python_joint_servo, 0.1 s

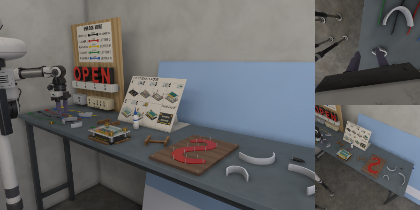R joints -67 105 70 135 -114 -92 12, 555 -25 97, 1 -1 -100, 99 13 1, 44. Torso joints 522. Base. Camera -462 -1050 406, 90 39 -21, 40 -92 -2
arm.servo_j([-1.172, 1.832, 1.224, 2.352, -1.987, -1.610, 0.206])
arm.gripper.move(0.044)
torso.move(0.522)
base.move(0.000, 0.000, 0.000)

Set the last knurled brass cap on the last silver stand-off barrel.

arm.servo_j([-1.328, 1.859, 1.259, 2.300, -1.982, -1.590, -0.031])
